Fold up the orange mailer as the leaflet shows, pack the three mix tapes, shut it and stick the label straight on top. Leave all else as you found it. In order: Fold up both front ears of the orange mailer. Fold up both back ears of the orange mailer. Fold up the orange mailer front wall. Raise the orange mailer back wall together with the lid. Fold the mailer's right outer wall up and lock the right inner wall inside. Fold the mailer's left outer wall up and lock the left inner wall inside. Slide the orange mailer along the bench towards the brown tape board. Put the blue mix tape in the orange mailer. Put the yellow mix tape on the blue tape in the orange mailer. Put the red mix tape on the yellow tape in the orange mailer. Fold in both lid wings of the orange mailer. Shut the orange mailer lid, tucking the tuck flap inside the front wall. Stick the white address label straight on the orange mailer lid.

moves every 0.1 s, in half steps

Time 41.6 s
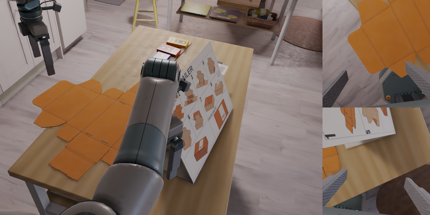C541 R504651370500600500560500420128e482595288 L401650471500600500560500420128e322594500

R498498500 L498498500
R521484506510502499500 L487496491495500508500
R560460519525504497500 L468494476486500519500
R595440531539506494500 L452490463479500530500
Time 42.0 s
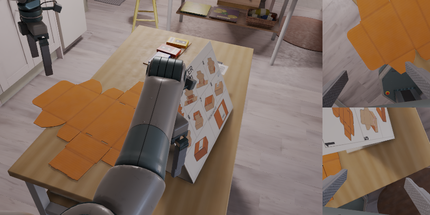C541 R509648372500600507559505420128e482595288 L399649470495600496561500420128e322594500

R617426537549508493500 L441486455474500535500e523494494
R625422538551508494500 L437484453472500539500e521480492
R627420538553508494500 L437484453472500539500e517472492
R603432531543508493500 L448486462476500532500e517476492
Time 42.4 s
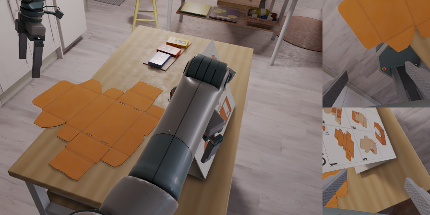C541 R526638377503595530557523421128e482595286 L390648463477596483560500420128e325592499

R564456521 L466490476484500520500
hold
hold
R500496500
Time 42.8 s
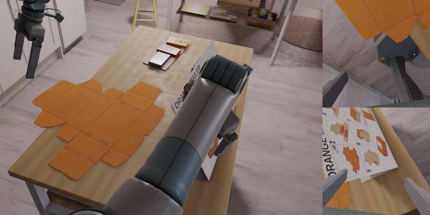C541 R535633380506591541556531423128e482595287 L387647460469592476560500420128e325590499

hold
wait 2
R496498500
R494496499 L496498498
L496496498
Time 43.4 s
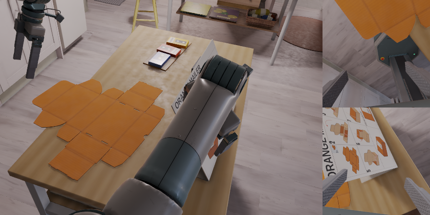C541 R535633380506591541556531423128e482595286 L387647460468592476560500420128e326590499

hold
hold
hold
R494498495500500498460 L504502502502498498460
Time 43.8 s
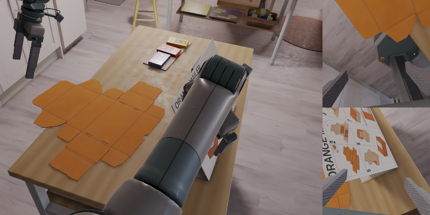C541 R534633380506591541556531423128e482595286 L386646460468592476560500420128e325590499

R489498473491504489460 L534514516509494489460
R480498445480510480460 L571528530521488478460
R474498423473514471478 L600536541528482469478e531502493
R471498416471516471500 L616540547532480463500e533500492
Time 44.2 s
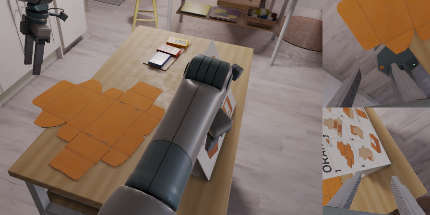C541 R532633374516593533555520419066e481594280 L395650464477596482565501424066e328590498

R477498437478512478500 L621542552532480461500e535504492
L617540551532480463500e535506492
L586528538523486472500
L550516522
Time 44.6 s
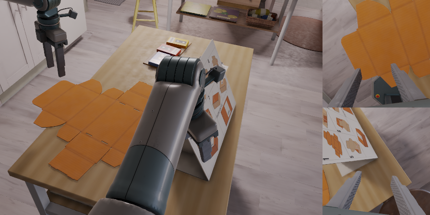C541 R530633366526594524552507415066e480592275 L413656471496600497572501431066e333590497

hold
hold
hold
hold
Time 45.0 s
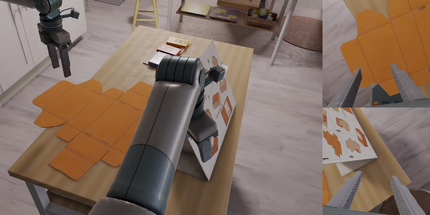C541 R530633366526594523552507415066e480592275 L416657473500600500573500432066e334591497

hold
B500503497
B501508493
B502514488
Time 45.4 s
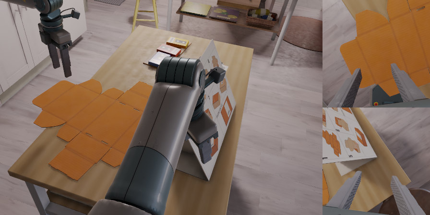C541 R530633365526594523551507414066e478592274 L416657473500600500573500431066e334591498

B502519483
B503525477
B504531472
B505536468
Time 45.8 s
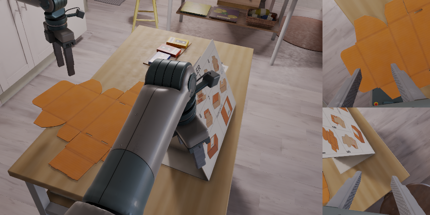C541 R526633361528594521545507411066e469592274 L420657476500600500568500427066e340591506

B505540463
B506545459
B507550455
B508554451
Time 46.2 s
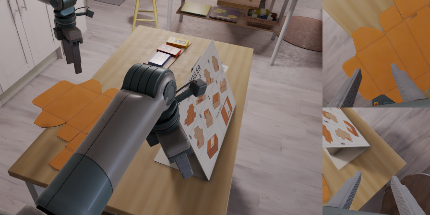C541 R519633355530594518536507407066e451592274 L426657480500600500560500420066e351591520

B508557447
B509561444
B510564441
B510567439
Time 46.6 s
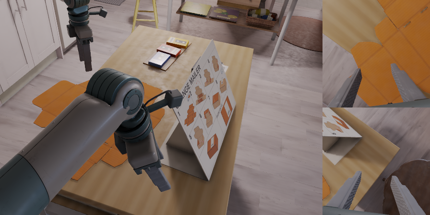C541 R508633346532594513521507402066e427592278 L436657485500600500547500411066e369591537

B510569437
B511571435
B512573433
B512574433
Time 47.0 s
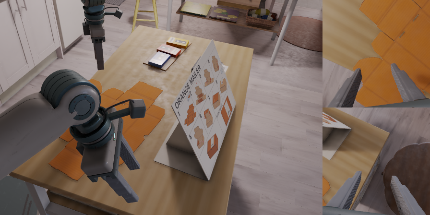C541 R491633338535594506499507400066e400592287 L450657489500600500526500404066e393591553

B512574432
B512574432
R498498500 B512574432
B512574433
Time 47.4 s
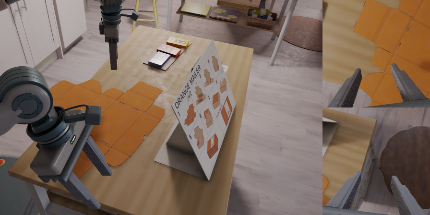C541 R474633334535594499479507402066e375592302 L464657490500600500506500400066e421591564

B511573433
B511571435
L498498502 B511568437
B510566439
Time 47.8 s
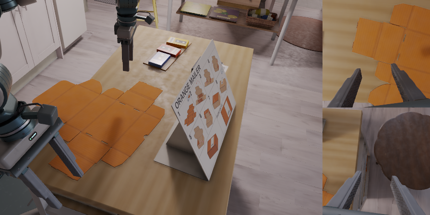C541 R459633333534594493463507408066e354592321 L476657489500600500489500401066e450591569

B509564441
B509561445
B509557448
B508553452
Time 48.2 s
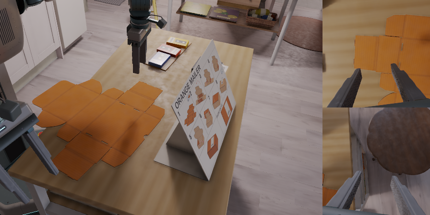C541 R443633336532594487446507416066e339592341 L489657485500600500471500404066e475591569

B507549455
B506544459
B505539464
B504534469
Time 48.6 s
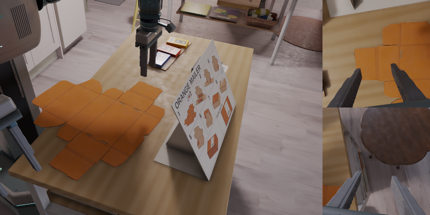C541 R432633338530594483436507424066e330592357 L497657481500600500459500409066e493591566

B503530473
B503524478
B502519483
B501513488
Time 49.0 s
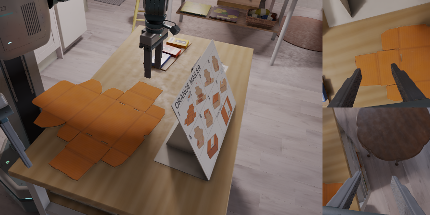C541 R427633341529594481431507428066e326592366 L501657479500600500453500412066e503591564

B501507493
hold
hold
hold
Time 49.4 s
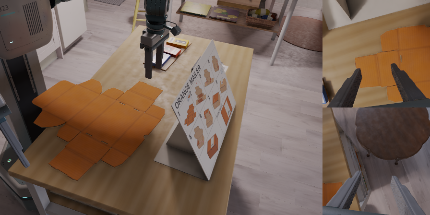C541 R426633341529594480430507429066e325592367 L502657478500600500452500412066e505591563

hold
hold
R526518535 L511532471491492489500
R551542566500498500500 L521564438485484476500
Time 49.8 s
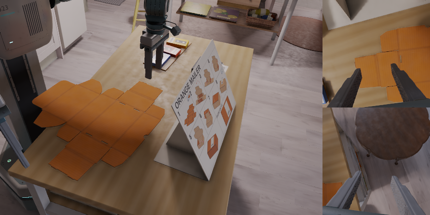C541 R426633341529594480430507429066e325592367 L502658477501600499452500412066e505591563

R572560592 L527596418479478468500
R581568601 L527608418476476465500
R583568604500498500500 L523606438475478467500
R583568608500496500500 L515600459479480470500
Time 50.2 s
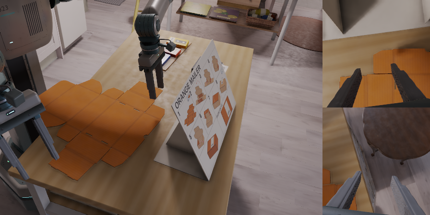C541 R438644356529594480430506429066e335595367 L506674464519598490464498407066e506598555

R583566608e585520509 L508582479483486476500
R583568608500496500500e593518514 L503566490488490485500
R583568606 L502540496
R583568606 L500522500496498496500
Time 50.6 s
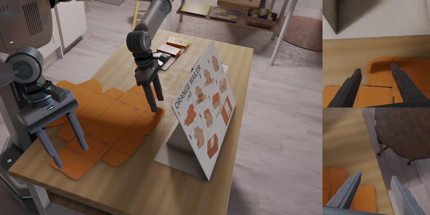C541 R452655372529594481432506427066e349598369 L508686462530594485470494405066e506605554

R583570606500496500500
R581572603
R574580597
R567588586
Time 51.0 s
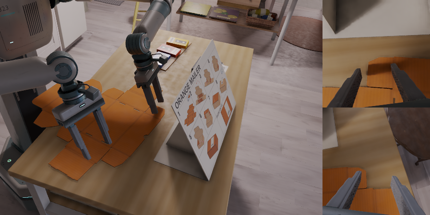C541 R465666389529594481433506426066e365603374 L508687462531594484470494405066e506606553

R549594566500498498500
R533592546
R515580524500498498500
R505564511
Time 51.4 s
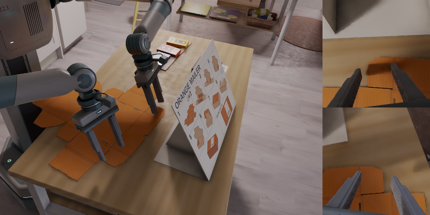C541 R472681397529594481433506426066e373611377 L508687462531594484470494405066e506606553

R500540504500498500500
hold
hold
hold
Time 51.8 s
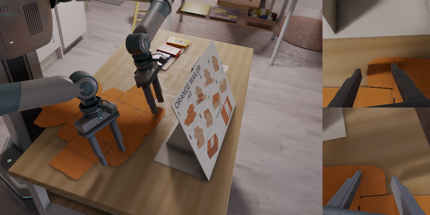C541 R472686398529594482434506425066e374614378 L508687462531594484470494405066e506606554

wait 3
R498498500 L498498500
hold
hold
R498512500 L496510498e499502490
R498524504 L495522493
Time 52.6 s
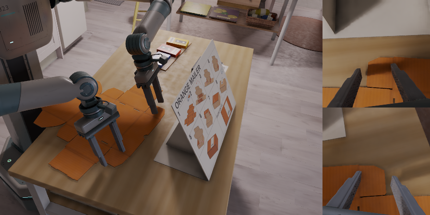C541 R472687397529594482434506425066e374614378 L508687461531594484470494405066e506606553

R503524512 L490522485
R508514521 L484514478
R500500522 L478502483
R488496519 L473496493
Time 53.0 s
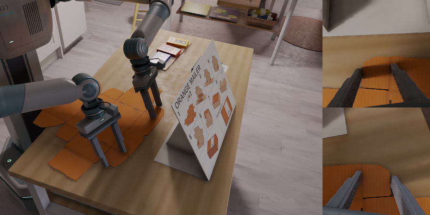C541 R472690399529594481434505425067e375616378 L506690459531594485470495405067e506607550

R478496516 L470496501
R476496515 L468496500
R482496514 L474496497
hold
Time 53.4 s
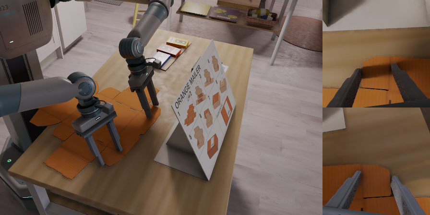C541 R469690400529594480434505425067e373615377 L503689460532594485470495405067e505607549

R499492510 L489492495
R503484510502500498500 L491484493
R505474513 L491474491
R504466517 L489466489
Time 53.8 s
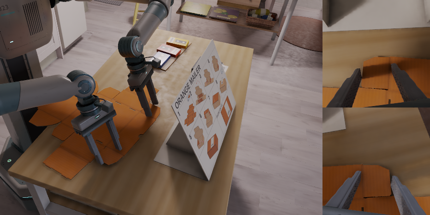C541 R468687400528594480433504426067e373615377 L502688459532594485470496405067e505606548

R508462521 L488462485
R510464523 L486462482
R510472521 L486470482
R506484517 L489482489
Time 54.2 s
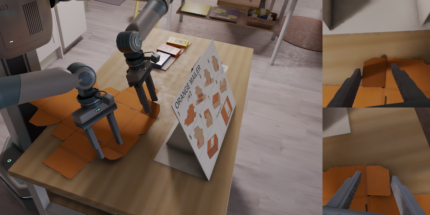C541 R469682402528594479433504426067e374612378 L501682458532594486470496405067e505603547

R496500500 L500500504
R488516485 L508516519
R486536482 L510536521
R490548485 L508548519498500502500
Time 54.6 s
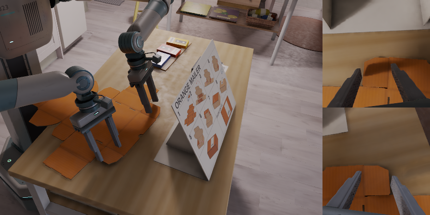C541 R468685400529594481434505425066e372613377 L502685460531594485470494405066e505604550

R493540493 L503540510
L500524504
hold
hold
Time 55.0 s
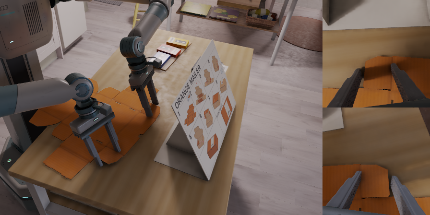C541 R468690400529594481434506425066e371616376 L503690461531594484469494405066e506607551

L498500502
hold
R498500502 L498500500
R501498508504502496500 L493498493496500502500
R504492515509502493500 L488492483490502503500
R508478519513502487500 L485478476481502506500
R510462521518500482500 L485460476475502509500
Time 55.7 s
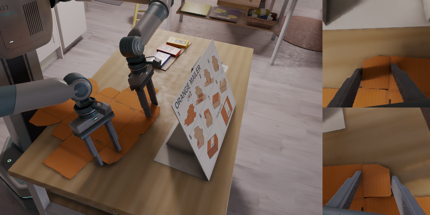C541 R468689400531594483433509426067e370616376 L502689459530594482469492405067e506608552

R515446532525500477500 L481444472469500511500
R519440542529500475500 L474438463464500512500e504494541
R528444557529500475500e479508492 L465444448462500514500
R533456568529498475482e490514497 L459454437464502514482
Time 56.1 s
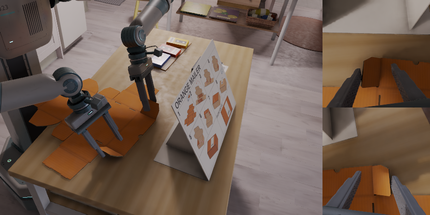C541 R470680405542591495435526429066e364616373 L499680455525591466470474408066e507606558

R533472562525500477500e496516500 L460472441466500512500
R528488555522500478485 L463488450471500509479
R521512551520500482500 L466512460475500507500
R517530544518500484493 L470530464479500508494
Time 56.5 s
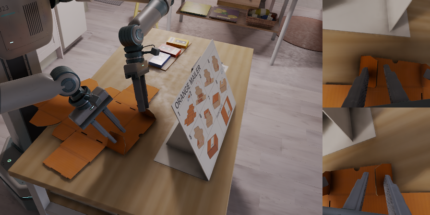C541 R475678414552585506439542433035e363619373 L494678446520585452472458414034e507610559

R514544534 L477544471485500504500
R514548524 L485548476
R510538515 L492538485
R503520506 L496520496
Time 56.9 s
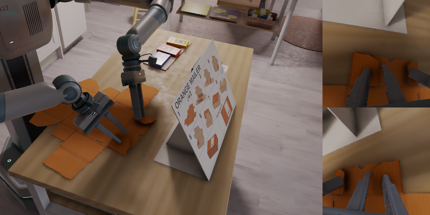C541 R477685418556582511441548435028e363626374 L491685442519582446473452417028e506617557

R489486489498500500500 L506486515
R477458471496500502522 L514460536504500498522
R465452450491500509500 L528452553513500495500
R456460443484500514534 L529460566521500494527
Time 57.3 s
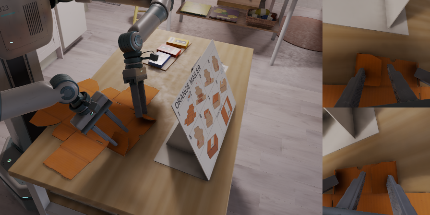C541 R475681415555583509440546434050e361623373 L493681446519583448472454416050e507614561

R429478464485498523500 L495478578526502497500
R400492499487496527500 L452492589530504503500e500458514
R374500526491496529500 L415502599530504505500
R359504541493496531500 L398502603531504507500
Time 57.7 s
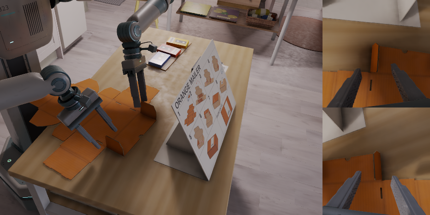C541 R462679412544590503436533430066e357617371 L489679458518590460471466410066e507608564

R356506545493496531500 L392504605531504509500
R356508545495496532500 L392506605531504509500e497478488
R362512543495496532500e479478492 L394514601531504509500e500482484
R371520540495496532500e485480494 L403520594529504509500
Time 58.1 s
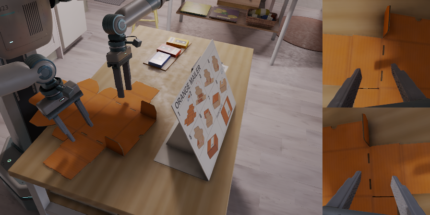C541 R443680418531595501434522428066e351613369 L474680473514595473470478407066e507604564

R396534533495496528500e498494500 L421534576527504507500
R423548526495496524500 L442548556523504507500
R454552515496498520500 L464552534517502506500
R475548509498498514500 L482548518513502506500
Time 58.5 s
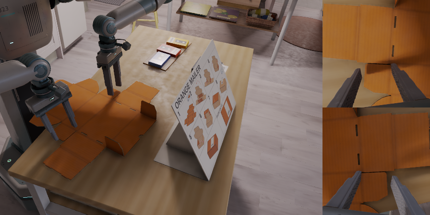C541 R426687423516599498433509426066e351613369 L462687485509599487469491405066e506606559

R489530505 L493530509
R494516503500500504500
hold
R496504502 L498504502
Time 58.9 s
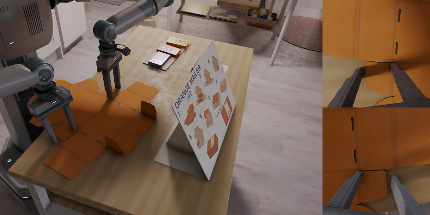C541 R425690423512599497433506426066e353615369 L461690485508599490469493405066e507608558

hold
hold
R505502511 L493502489500500500500
R510502519 L490502479
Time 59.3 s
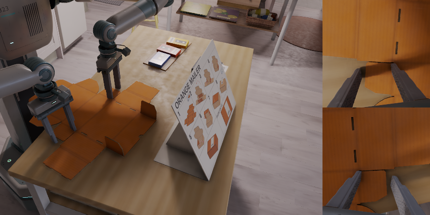C541 R425690423512599497433506426066e353615370 L461690485508599491469494405066e506608557

R512500521 L488500477
R510498515 L492496481
R505492509 L495492489
R505486509 L495484491
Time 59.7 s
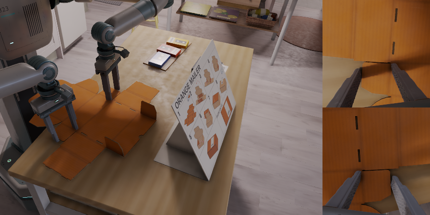C541 R426690424511599496433505426068e356615370 L461690483508599493469496405067e506608554

R505476513 L493474491
R506468515 L491466489
R508462519 L488462485
R512462521 L486462480e499474490
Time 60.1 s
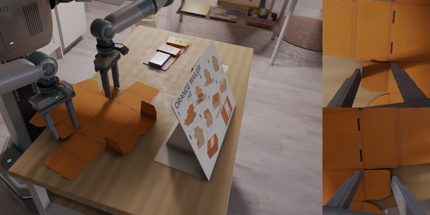C541 R426686425511599496433504426068e357613371 L460686483509599493468496405068e506605553

R510470519 L488472483
R508484515 L491484487
R498502498 L502500504
R490516483 L508514517
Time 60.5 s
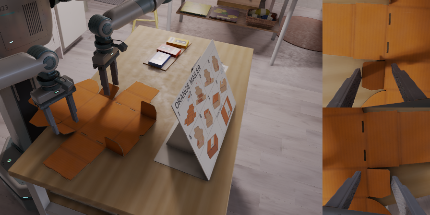C541 R427683426511599496433504426068e358610371 L459683482509599493468496405067e506602552

R488536481 L512536521
R490548485 L508548517
R493542493 L503542510
hold
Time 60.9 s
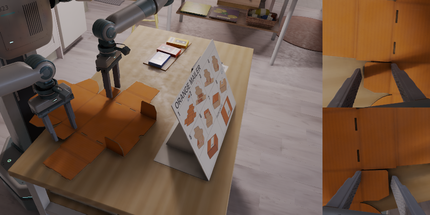C541 R426689423512599497433506426066e354615370 L461689484508599491469494405066e506607556

hold
hold
hold
R503498508502500496500 L495498491496500502500
R508494515507500493500 L490492483490500503500
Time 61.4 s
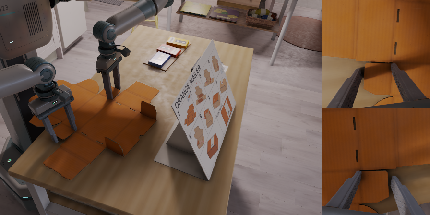C541 R425690423512599497433506426067e354615370 L461690484508599491469494405067e506608556

R512478519513500487500 L486478476481500506500
R514462524520500482500 L486460478475500507500
R517446530525500477500 L483444472469500511500
R522440541527500473500 L476438463464500512500e502490551
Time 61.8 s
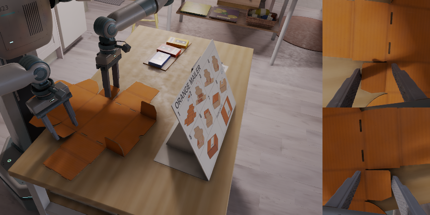C541 R427686425519598505433516427069e348615368 L460686482505598481469483406068e507608562

R530444556529500473500 L467444448462500514500
R537454568529500475481 L461456437462500514482
R533472562527500477500 L462474442466500512500
R528488557522500478467 L463488450471500511482
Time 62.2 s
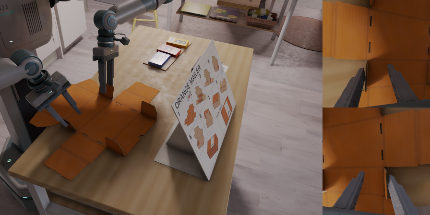C541 R432678434531593519437535431050e345616368 L455678473499593463470464411050e507608565

R523512551520500482500 L466510458475500507500
R517532544518500484494e492544503 L470530464479500506494
R516544536 L477544471485500504500
R513548526 L485548476
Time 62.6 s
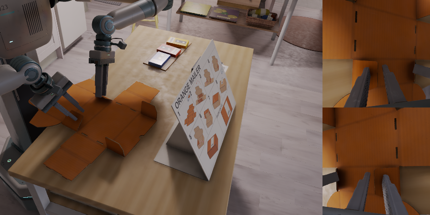C541 R435682441539588527441547435028e344623368 L450682467495588452472453416028e507616564

R510536517 L492538485
R503520506 L496520496
R489486489498500500500 L506488515500500500500e502484518
R477460469496500504522 L514460536504500498522
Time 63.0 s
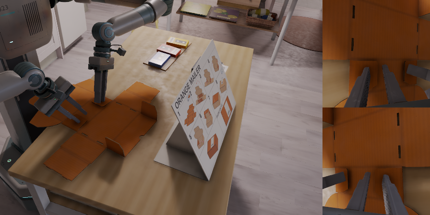C541 R436686442540587528441548435028e344626369 L450686465495587451472452417028e507620564

R465452450491500509500 L528452553513500495500
R462456440486502515500 L535454562519498494500
R471458453492514517500 L529442549518490500500
R483454472502526518500 L517424526515482510500
